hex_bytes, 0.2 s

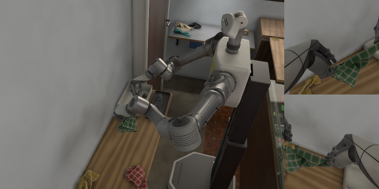R -26 1022 1150, -10 93 -35, -96 0 29, 0, tips 17 43 135, 28 51 135, 7 50 135, -12 51 131. L -83 1020 973, 10 96 25, 93 0 -37, 13, tips 16 -37 134, 26 -66 137, 7 -66 135, -12 -67 132. Base. Camera 1371, 1 66 75, 100 -1 0

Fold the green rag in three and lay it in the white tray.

800800800800800800FFF8008008008008008008008008008008008007E68017E080282F801A487FB81F8017F47D67F88007D27FE8007EE7F5800800800
